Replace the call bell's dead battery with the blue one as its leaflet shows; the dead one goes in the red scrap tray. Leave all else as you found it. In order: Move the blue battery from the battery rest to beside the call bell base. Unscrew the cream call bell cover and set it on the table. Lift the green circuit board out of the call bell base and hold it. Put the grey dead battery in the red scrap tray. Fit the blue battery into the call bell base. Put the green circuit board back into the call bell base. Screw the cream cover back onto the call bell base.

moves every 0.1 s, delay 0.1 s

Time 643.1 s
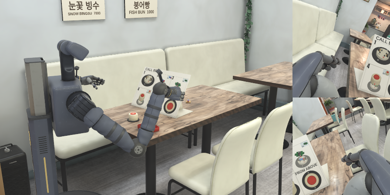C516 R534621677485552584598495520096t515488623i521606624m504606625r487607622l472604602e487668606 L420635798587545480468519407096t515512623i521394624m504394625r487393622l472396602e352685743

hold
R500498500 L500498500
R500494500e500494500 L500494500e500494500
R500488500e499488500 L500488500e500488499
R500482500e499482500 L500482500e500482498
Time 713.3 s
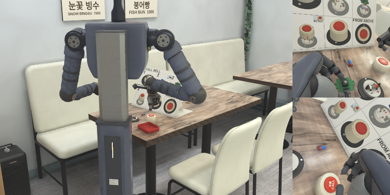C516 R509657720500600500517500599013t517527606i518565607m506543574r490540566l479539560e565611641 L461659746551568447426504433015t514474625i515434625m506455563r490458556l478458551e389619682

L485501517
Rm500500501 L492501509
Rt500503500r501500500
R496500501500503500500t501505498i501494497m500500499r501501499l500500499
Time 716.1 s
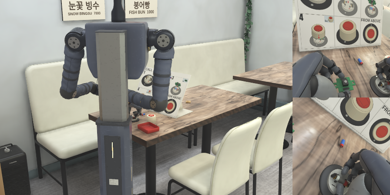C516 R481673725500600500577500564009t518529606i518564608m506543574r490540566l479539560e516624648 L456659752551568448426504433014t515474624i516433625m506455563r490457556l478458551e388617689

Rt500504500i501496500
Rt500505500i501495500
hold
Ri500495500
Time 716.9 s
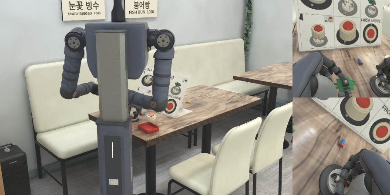C516 R481673724500600500577500564004t518531606i519556608m506543574r490540566l479539560e516624648 L456659752551568448426504433014t516474625i516434625m506455563r490457556l478458551e388617689

Ri500498500
Rt500502499i500499499m500500499r500500499l500500499
Rt500504499i500498498m500500497r500500497l501500497
hold
Rt500504499i500496498m500500497r500500497
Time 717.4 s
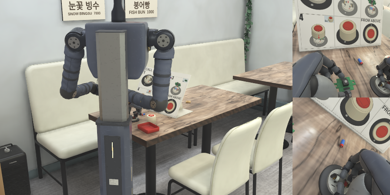C516 R481673725500600500577500564001t518533606i519554607m506543572r491540565l479539558e516624648 L456659753551568447426504433014t516474625i516434625m506455563r490457556l478458551e388617689

Ri501496498m500500497r500500497l500500497
Rm500500497
Rm500500497r499500497
Rm500500497r499500497l500501498
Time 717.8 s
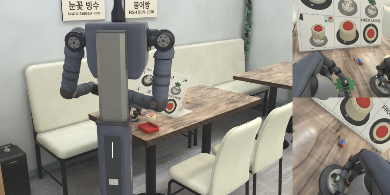C516 R481673724500600500577500564000t518534606i519554608m506543569r491540561l479539555e516624648 L456659752551568448426504433014t516474625i516434625m506455563r490457556l478458551e388617689

hold
Rm500501497r500501498l500501498
R500500500
R500497500
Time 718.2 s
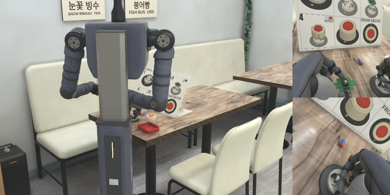C516 R481673724500600500577500564000t518535606i519554608m506544565r490541559l478540553e516624648 L456659752551568448426504433014t516474625i516434625m506455563r490457556l478458551e388617689

R500493500r500501499l500501499
R500491500
R500490500
R500485499
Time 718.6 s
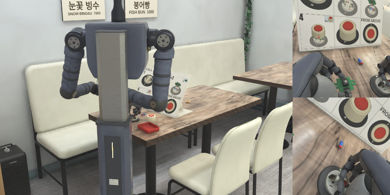C516 R481671724500600500577500564000t518535606i519554608m506544565r490542558l478541552e516624648 L456659752551568448426504433014t516474625i516434625m506455563r490457556l478458551e388617689

R501480498500498500500e504500501
R506480489500493499500e516500494
R512485480500487499500
R515492474500484500500
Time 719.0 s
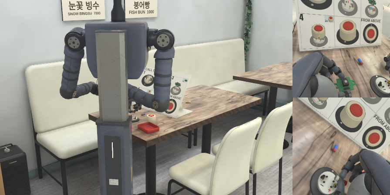C516 R482663721500600500572500569000t518535606i519554608m506544565r490542558l478541552e519624647 L456659753551568447426504433014t516474625i516434625m506455563r490457556l478458551e388617689

R515497473500483500500
R515500473500482500500 Lt500490497i500509498
R515501473500482500500
R515500473500483500500
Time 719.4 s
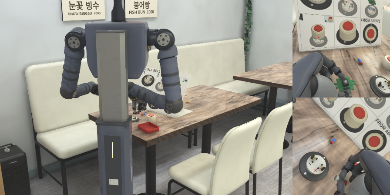C516 R489661710500600500552500586000t518535606i519554608m506544565r490542558l478541552e535622637 L456659752551568447426504433014t516474624i515433626m506455563r490457556l478458551e389617689

R515500473500483500500e545484485
R516500472500483501500e546481488
R516500473500483500500e545478489
R515500473499483500500
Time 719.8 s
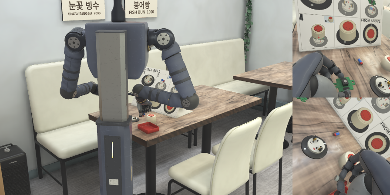C516 R495661698500600501528499596000t518535606i519554608m506544565r490542558l478541552e554615630 L456659753551568448426504433014t515473624i515433626m506455563r490457556l478458551e389617689

R515501473499483500500
R515504475500483500500
R513508477500485500500
R509512484500490501500
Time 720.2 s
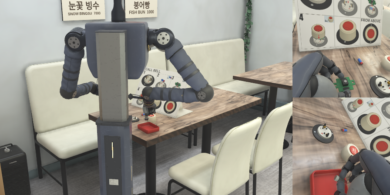C516 R502663687501600500503500600000t518535606i519554608m506544565r490542558l478541552e571604626 L456659752551568448426504433014t515473624i515433626m506455563r490457556l478458551e388617689

R505515491500494501500
R502511497
R500504499
hold
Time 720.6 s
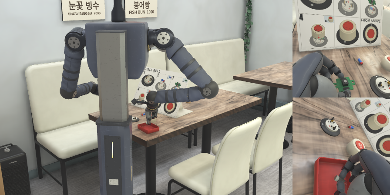C516 R503667683500600500495500600000t518535606i519554608m506544565r490542558l478541552e576599625 L456659753551568448426504433014t515473624i515433626m506455563r490457556l478458551e388617689

Lt500492498i502510498
R500501500
R500507500
R500514501
R500516500
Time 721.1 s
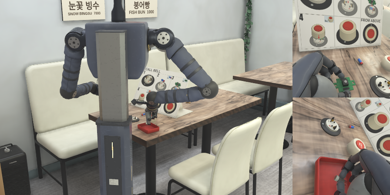C516 R503669683500600500495500600000t518535606i519554608m506544565r490542558l478541552e576599625 L456659752551568448426504433014t515474624i515434626m506455563r490457556l478458551e388617689

R500514500
R500511500
R500508500i500497498r500501500
R500504500t500501500i500499500r500501500
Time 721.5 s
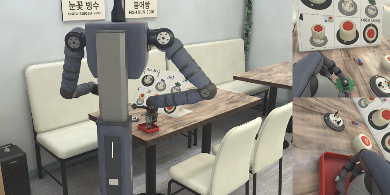C516 R503675683500600500495500600000t518535606i519554608m506544565r490542558l478541552e574601625 L456659752551568448426504433014t515474624i515434626m506455563r490457556l478458551e388617689

Rt500499500i500501500r500499500
Rt500497500i500502500r500499500
Rt500496500i500503499
Rt500495500i500504499
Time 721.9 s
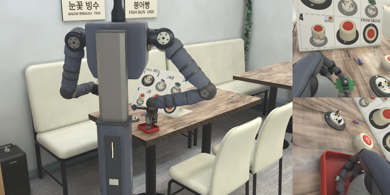C516 R503676683500600500496500600002t518533606i519556608m506544565r490541558l478541552e574601625 L456659752551568448426504433014t515474624i515434626m506455563r490457556l478458551e388617689

Rt500498500i499506500m500500502r500500502l500500502
Rt500501500m500499505r500499504l501498503
Rm500500506l501498503
Rm500500506l500499502
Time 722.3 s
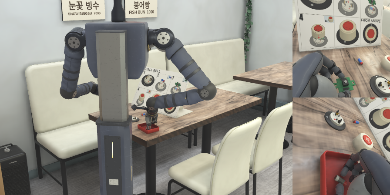C516 R503676683500600500496500600008t518530606i518562608m506544567r490541559l478541554e574601625 L456659752551568448426504433014t515474624i515434626m506455563r490457556l478458551e388617689

Rm500500505r500500502l500500502
Rr500500502l500500502
Rr500500502
R500499500m500500501r500500502l500500502
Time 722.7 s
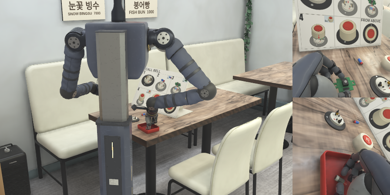C516 R503676683500600500496500600007t518531606i518563608m506543573r490540563l478539557e574601625 L456659752551568448426504433014t515474624i515434626m506455563r490457556l478458551e388617689

R500492500r500500502
R500482500r500500502l500500502e506496503
R500471502r500500502l501500501e508494504
R499466507500498499500t500498500i500502500l501500501e508495506
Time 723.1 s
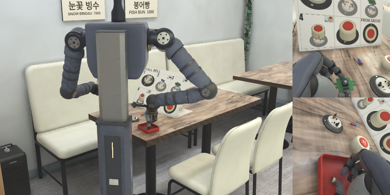C516 R503670683500600500495500600007t518531606i518563608m506543574r490540565l478539559e575600625 L456659752551568448426504433014t515474624i515434626m506455563r490457556l478458551e388617689

R497472521500492500500e508499518
R495482537500487500500e507503532
R495491548500484500500
R494497550500483500500
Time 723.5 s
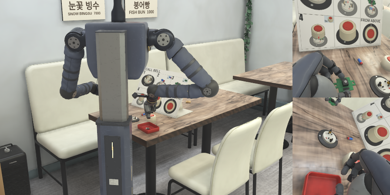C516 R502660694500600500482500598010t518529606i518565608m506543574r490540566l479539559e579600633 L456659752551568448426504433014t515474624i515434626m506455563r490457556l478458551e388617689

R493500550500483500500
R493500550500483500500
R494499550500483501500
R494499549500483501500
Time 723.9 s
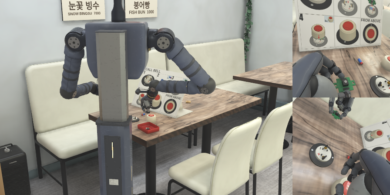C516 R499660716501600500458500591010t518529606i518565608m506543574r490540566l479539559e579601651 L456659752551568448426504433014t515474624i515434626m506455563r490457556l478458551e388617689

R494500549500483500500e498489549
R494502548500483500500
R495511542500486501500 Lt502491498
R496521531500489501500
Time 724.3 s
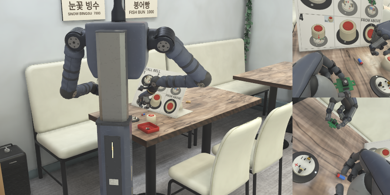C516 R497661737501600500436500577010t518529606i518565608m506543574r490540566l479539559e578597672 L456659753551568448426504433014t515474624i515434626m506455563r490457556l478458551e388617689

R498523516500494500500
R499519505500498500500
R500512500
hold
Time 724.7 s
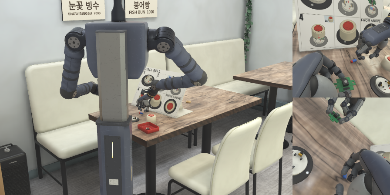C516 R496669744500600500430500572010t518529606i518565608m506543574r490540566l479539559e574597680 L456659753551568448426504433015t516474624i515434626m506455563r490457556l478458551e389617689

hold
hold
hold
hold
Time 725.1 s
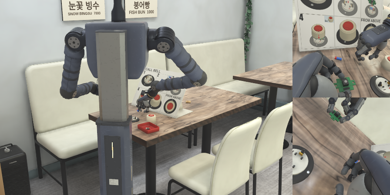C516 R496670744500600500431500572010t518529606i518565608m506543574r490540566l479539559e574598680 L456659753551568448426504433015t516474624i515434626m506455563r490457556l478458551e389617689

R500500500500499500500
R499500503500496500500
R498500506500492500500
R497500509500487500500
